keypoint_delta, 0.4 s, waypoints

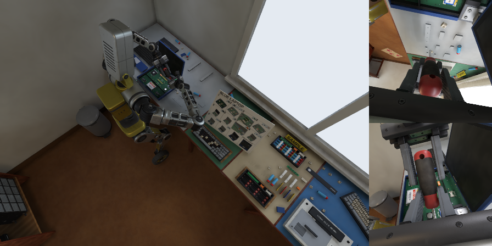R -143 1084 877, -57 38 73, 79 -1 62, 27. L -161 1062 899, 44 70 -56, 79 0 61, 40. Base. Camera 1268, -2 91 41, 100 2 0

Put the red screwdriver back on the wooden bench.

R504500498522499516479500483 L498498502507499505495499495 B500500500
